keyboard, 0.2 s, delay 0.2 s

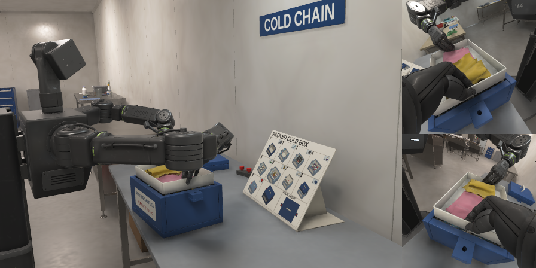R -68 385 1228, -36 91 -18, -46 -1 89, 0, tips 4 35 104, 15 45 105, 4 46 105, -11 46 103, -24 46 92. L -187 385 1459, -36 91 -18, -45 0 89, 0, tips 12 -34 104, 15 -44 105, 5 -44 105, -10 -44 102, -23 -43 91. Base. Camera 563, -1 18 98, 100 4 0

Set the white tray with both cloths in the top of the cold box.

R> f4 L> f3
